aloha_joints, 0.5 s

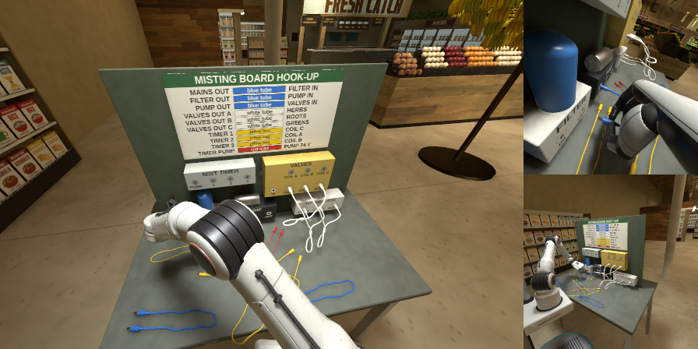R joints -55 44 85 -70 88 132, 550 387 857, 33 1 -94, 26 -96 8, 0, tips 23 52 154, 26 80 156, 9 64 89, -14 61 80, -32 59 73. Torso joints 502. Base. Camera 29 163 1584, 81 3 -59, 4 -100 0
[-0.963, 0.772, 1.491, -1.223, 1.544, 2.299, 0.00, 0.023, 0.052, 0.154, 0.026, 0.080, 0.156, 0.009, 0.064, 0.089, -0.014, 0.061, 0.080, -0.032, 0.059, 0.073, 0.502, 0.000, 0.000, 0.000]

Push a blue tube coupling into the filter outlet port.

[-0.955, 0.805, 1.441, -1.236, 1.575, 2.315, 0.00, 0.027, 0.072, 0.143, 0.030, 0.060, 0.144, 0.009, 0.063, 0.090, -0.014, 0.061, 0.080, -0.031, 0.059, 0.073, 0.502, 0.000, 0.000, 0.000]
